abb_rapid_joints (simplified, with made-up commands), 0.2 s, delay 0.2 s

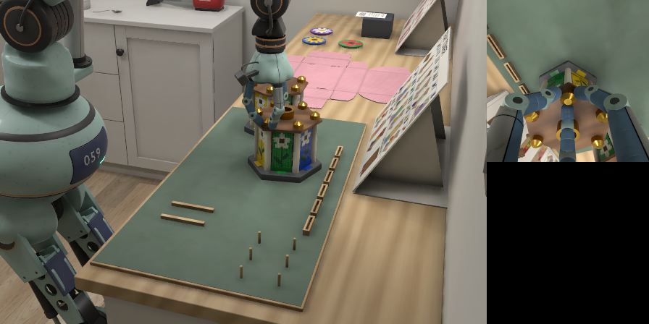R joints -8 25 106 -1 42 -120, 464 66 146, 0 0 -100, -63 78 0, 19, tips 0 -18 147, 16 9 147, -15 8 148. Torso joints 286. Base. Camera 767 -1017 634, -28 84 -46, 95 32 0
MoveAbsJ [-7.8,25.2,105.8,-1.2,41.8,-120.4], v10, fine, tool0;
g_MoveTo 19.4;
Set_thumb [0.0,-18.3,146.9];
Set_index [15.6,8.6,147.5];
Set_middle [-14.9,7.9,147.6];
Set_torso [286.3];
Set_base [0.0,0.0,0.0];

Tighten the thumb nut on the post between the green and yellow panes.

MoveAbsJ [-7.7,25.3,105.8,-1.2,41.8,-120.6], v10, fine, tool0;
g_MoveTo 1.7;
Set_thumb [0.0,-6.0,141.4];
Set_index [1.7,0.6,139.4];
Set_middle [-1.1,-0.1,139.5];
Set_base [-0.1,0.3,0.0];
